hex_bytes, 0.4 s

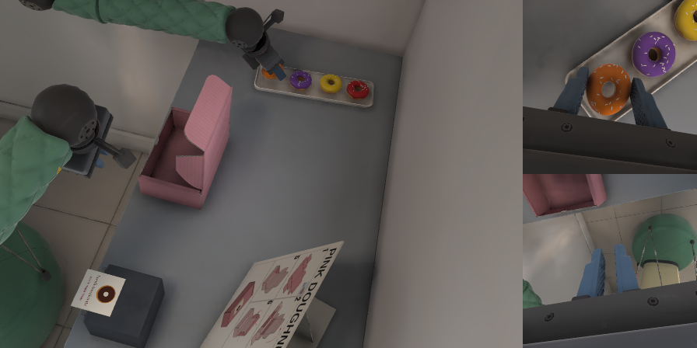R -222 834 580, 3 94 33, -25 33 -91, 14. L 116 1048 1030, 41 87 28, 56 0 -83, 51. Base. Camera 1889, 7 83 55, 100 -8 0

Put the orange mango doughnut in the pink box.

800800800800800800DF66CD7CE5446CF80CA298F1800800800
